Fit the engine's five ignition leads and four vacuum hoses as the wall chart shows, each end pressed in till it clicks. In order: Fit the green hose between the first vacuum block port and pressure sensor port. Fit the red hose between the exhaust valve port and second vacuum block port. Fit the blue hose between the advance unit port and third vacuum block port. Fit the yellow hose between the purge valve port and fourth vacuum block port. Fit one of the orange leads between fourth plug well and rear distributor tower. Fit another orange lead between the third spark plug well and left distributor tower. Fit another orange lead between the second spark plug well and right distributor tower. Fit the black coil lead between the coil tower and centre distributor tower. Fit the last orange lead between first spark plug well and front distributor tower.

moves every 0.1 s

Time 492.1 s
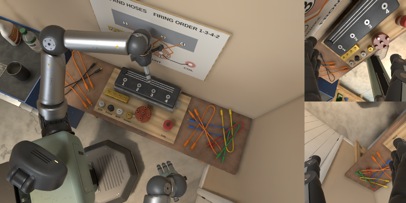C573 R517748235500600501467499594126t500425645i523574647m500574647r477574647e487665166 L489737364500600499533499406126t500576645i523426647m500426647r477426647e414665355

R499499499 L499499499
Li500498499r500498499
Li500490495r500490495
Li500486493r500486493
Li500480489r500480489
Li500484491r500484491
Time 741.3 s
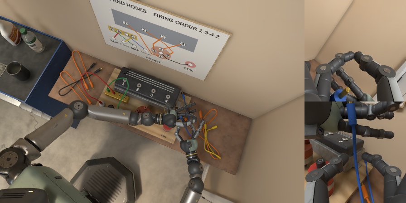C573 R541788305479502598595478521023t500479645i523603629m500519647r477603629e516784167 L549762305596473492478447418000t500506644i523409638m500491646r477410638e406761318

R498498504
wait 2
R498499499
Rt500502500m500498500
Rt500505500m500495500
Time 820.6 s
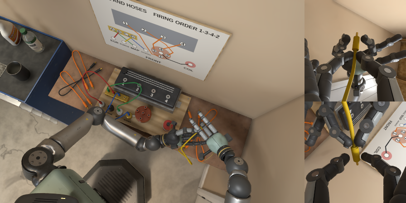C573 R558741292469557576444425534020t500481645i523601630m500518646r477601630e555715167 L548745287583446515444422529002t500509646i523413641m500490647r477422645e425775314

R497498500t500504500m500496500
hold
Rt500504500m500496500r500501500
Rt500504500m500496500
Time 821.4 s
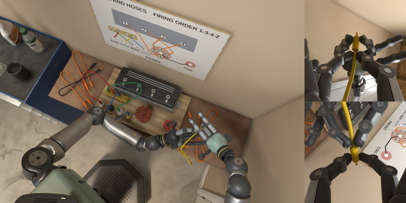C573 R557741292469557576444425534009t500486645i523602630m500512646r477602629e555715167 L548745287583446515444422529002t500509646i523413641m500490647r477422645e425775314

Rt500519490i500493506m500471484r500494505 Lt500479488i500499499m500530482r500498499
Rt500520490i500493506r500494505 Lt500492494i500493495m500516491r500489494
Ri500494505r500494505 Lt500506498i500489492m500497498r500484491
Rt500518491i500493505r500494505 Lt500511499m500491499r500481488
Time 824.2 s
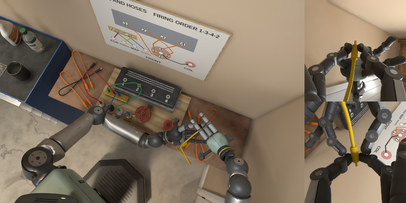C573 R558740292469557576444425534006t500488644i523584643m500511645r477577645e555714167 L551744291583446515444422529023t500518646i523398630m500477647r477397629e426774314

Lt500494500
Lt500493499
L500499500t500493499
Lt500492499
hold
Lt500492499
Lt500494498
Lt500492496i500500499m500510497r500502501
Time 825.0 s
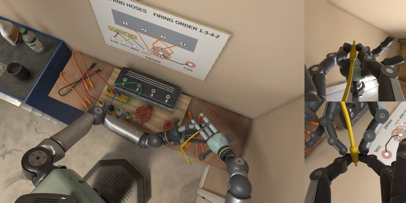C573 R558741292469557576444424534006t500487644i523584643m500511645r477577645e555715167 L551744291583446515444422529018t500513646i523398630m500477647r477397629e426774314

Lt500496498i500499499m500502499r500499500
Lt500495499m500504499
Lt500493498i500499499m500509498r500501501
L500498500r500503503
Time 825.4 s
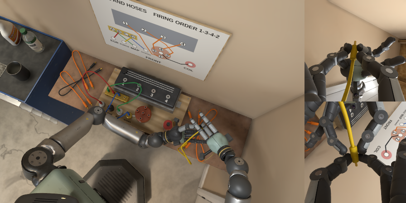C573 R558740292469557576444425534006t500487644i523584643m500511645r477577645e555714167 L551744291583446515444422529015t500511645i523400631m500478646r477397629e426774314

Lt500494497i500500499r500504504
Lt500494497i500499499r500504503
Li500499499m500507498
Lr500501501
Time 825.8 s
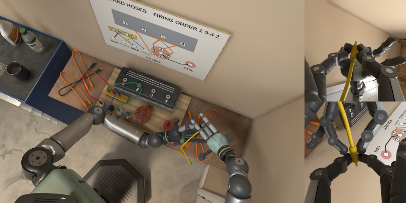C573 R558740292469557576444425534006t500487644i523584643m500511645r477577645e554714167 L551744291583446515444422529013t500510645i523403634m500480646r477403633e425774314

Lr500500501
hold
Lr500501500
hold
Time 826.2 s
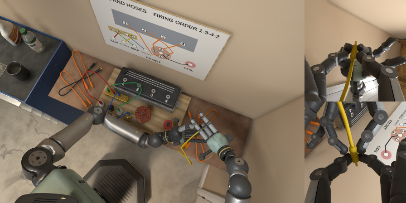C573 R558740292469557576444425534006t500487644i523584643m500511645r477577645e554714167 L551744291583446515444422529013t500510645i523403634m500480646r477403634e425774314

Lr500501500
Lr500499500
hold
hold
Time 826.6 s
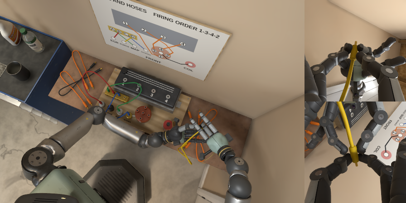C573 R558740292469557576444425534006t500487644i523584643m500511645r477577645e554714167 L551744291583446515444422529013t500510645i523403634m500480646r477402633e425774314

Lr500500499
Lr500499499
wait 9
Lt500495498i500498498m500505498r500498498
Lt500498499i500499499m500502499r500499499
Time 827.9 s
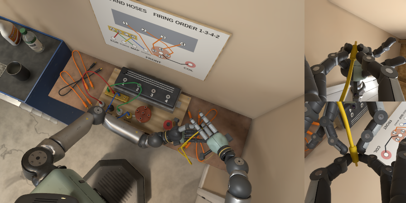C573 R558740292469557576444425534006t500487644i523584643m500511645r477577645e554714167 L551744291583446515444422529013t500510645i523403634m500480646r477403634e425774314

Lt500501500i500499500m500499500r500499500
Rt500519491m500473485 Li500499499r500499499
Lt500501500
Lt500501500m500498500
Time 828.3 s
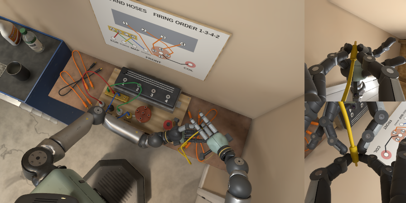C573 R558740292469557576444425534006t500487644i523584643m500511645r477577645e554714167 L551744291583446515444422529015t500512645i523404635m500479646r477404634e426774314

Lt500502500i500501501
L499499499m500498500
L498499498t500502500
L498499497i500499499m500501500
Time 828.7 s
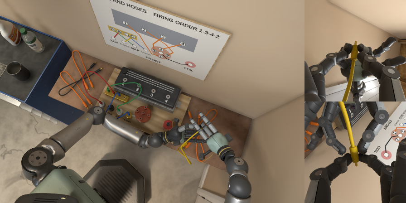C573 R558741292469557576444425534006t500487644i523584643m500511645r477577645e555714167 L551744291583446515444422529018t500513645i523404635m500477646r477403634e426774314

L498498498i500499499m500502500
Lm500503500
Li500500501m500503500
Li500501501
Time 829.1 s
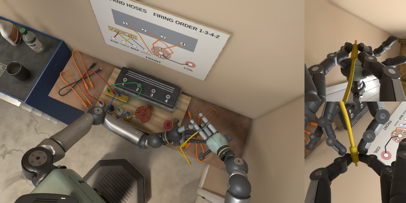C573 R557741292469557576444425534006t500487644i523584643m500511645r477577645e555714167 L551744290583446515444422529018t500514645i523403634m500478646r477403634e425774314

Lt500495498i500496496m500507498r500496496
Lt500499500i500494495m500499500r500494495
Lt500495498i500494495m500507498r500495496
Li500496497m500508498r500499500
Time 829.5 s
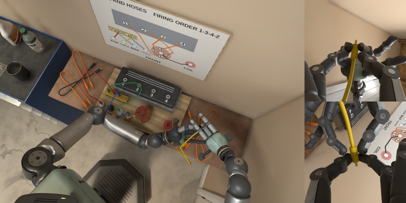C573 R557741292469557576444425534006t500487644i523584643m500511645r477577645e555714167 L551744290583446515444422529016t500513644i523400632m500480646r477398630e425774314

Lt500495498i500500499m500509498r500503503
Lt500494498i500502501m500509498
Lt500493498i500503502m500508498
Lt500492497i500504503m500509497
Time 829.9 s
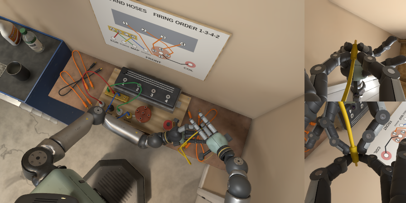C573 R557741292469557576444425534006t500487644i523584643m500511645r477577645e555714167 L551744290583446515444422529009t500511644i523401632m500485645r477401632e425774314

Lt500491497i500503503m500511497r500501501
Lt500490496i500503503m500512495r500501501
Lt500489496i500503502m500514495
Lt500488495m500515494r500501501
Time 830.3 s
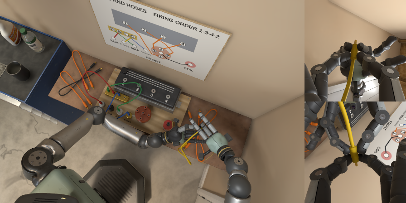C573 R557741292469557576444425534006t500487644i523584643m500511645r477577645e555715167 L551744290583446515444422529008t500511644i523406636m500485645r477402633e425774314

Lm500516494
Rt500510496i500503499m500485494 Lt500487494i500501501m500518493r500501501
Rt500501500i500501500m500499500
Rt500499500m500501500 Lt500485493i500501501m500520491r500501501
Ri500498501
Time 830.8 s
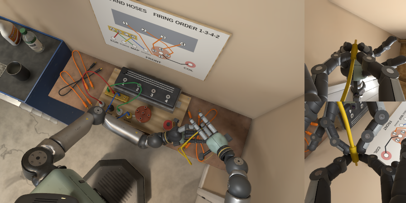C573 R557741292469557576444425534009t500486645i523585643m500512646r477577645e555715167 L551744291583446515444422529007t500510644i523407637m500486645r477403634e425774314

Rt500499499i500499500m500500499 Lt500484492i500502501m500522489r500501501
Ri500499500m500501499r500502499 Lt500483492i500503502m500524489r500502501
Rt500495500i500503498m500506500r500506497 Li500505503m500525488r500503502
Rt500492500i500510494m500509500r500515492 Lt500482491i500507504m500526487r500504503
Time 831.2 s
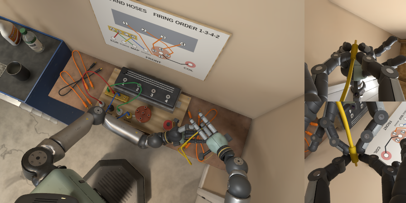C573 R557741292469557576444425534013t500484644i523583643m500514645r477579644e555714167 L551744290583446515444422529007t500510644i523410639m500485645r477405636e426774314

Rt500491501i500513491m500507501r500515492 Lt500481490i500507504m500527486r500507504
Rt500494501i500512492r500516490 Li500507504r500507504
Rt500498501i500509493 Li500507503r500507504
Rt500501500i500508494r500508494 Li500506503r500507504
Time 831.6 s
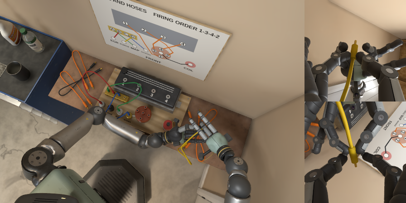C573 R557741292469557576444425534027t500476645i523597634m500521646r477596634e555714167 L551744290583446515444422529006t500509644i523418643m500485645r477412640e426774314

Rr500506496 Lr500507504
Rt500501500i500503497 Lm500528486r500507504
R499497498i500502498r500502498
R501494493r500501499
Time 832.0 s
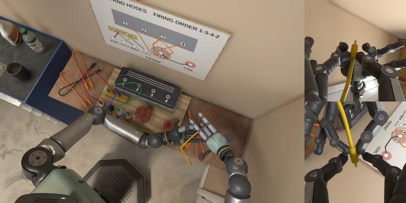C573 R557740292469557576444425534026t500477645i523600632m500521646r477602630e555714167 L551744290583446515444422529006t500509644i523422645m500485645r477420644e426774314

R503490489i500504496
R504488486
R503490488
R500495494i500502498
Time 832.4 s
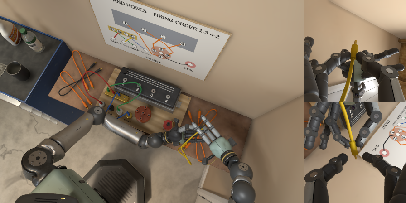C573 R559737287469557576444424534026t500477645i523600631m500521646r477603629e554713163 L551744290583446515444422529006t500509644i523422645m500485645r477421645e426774314

R499498499
hold
hold
hold
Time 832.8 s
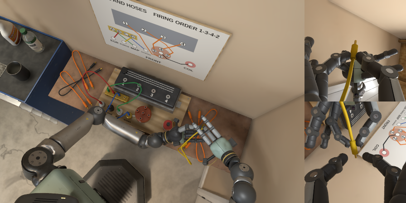C573 R560736287469557576444425534026t500477645i523600632m500521646r477603629e554713163 L551744291583446515444422529006t500509644i523422645m500485645r477421645e426774314

R503490487
R509486475500499499500
R511501471501493493500
R511524475502486486500e499502488 L499498500501501500500
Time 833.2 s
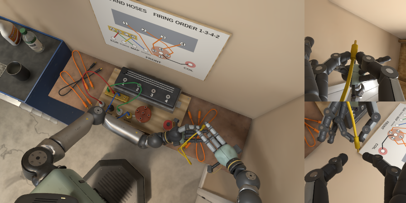C573 R563734278468558575439427531026t500477645i523599632m500521646r477603629e553713158 L551744290583446515444422529006t500509644i523422645m500485645r477421645e426774314

R507540486504478478500e500501498 L504490507503505500500
R503547497506472473500e502500510 L510481514506510500500e498473519
R501548504507469471500e503499519 L513474519510515501500t500480489m500531483r500501500
R500546505507467471500 L514471520512519501500
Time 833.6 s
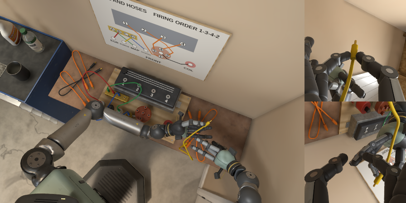C573 R566754275463565567411454496026t500477645i523599632m500521646r477603629e553713160 L555737295584446498448419529006t500509644i523422645m500485645r477421645e425764321

R500547503508466472500 L513469519513520501500t500476486m500536478
R500549502508466474500 L511468517512518501500t500472482m500541472
R500550502507470479500 L507469513508512501500t500469479m500545467
R500549503506476483500 L503473509504507501500i500501500r500501500
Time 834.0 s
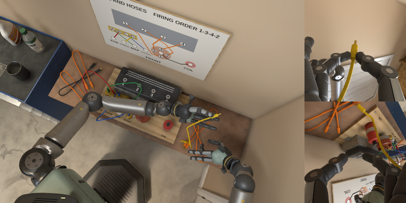C573 R567776277459573555414491449026t500477645i523599632m500521646r477603629e555714170 L561724301581449469456414527006t500509643i523422645m500486645r477422645e426750326

R499543501504486490500 L500478506t500473483i500502501m500541472r500502501
R497535500 L498481504t500478488i500504502m500534480r500504502
R498519499 L497485502t500483492i500503501m500528486r500503501
R498505500 L497488502i500501500r500501500
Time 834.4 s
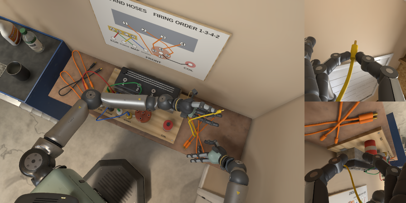C573 R567791277459574553421500439026t500477645i523599632m500521646r477603629e555718173 L561717303580450467458414527006t500509644i523425646m500485645r477425646e426745327

Lt500481490i500499499r500499499
R498499500 L498497501
L498499500
hold
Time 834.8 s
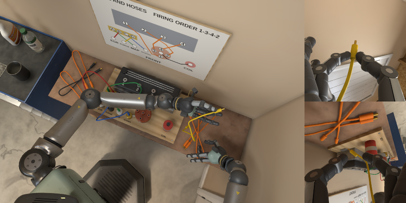C573 R567791277459574553421500439026t500477645i523599632m500521646r477603629e555719173 L561715304580450467458414527006t500509644i523424645m500485645r477424645e426745327

Li500498500r500498500
hold
hold
hold
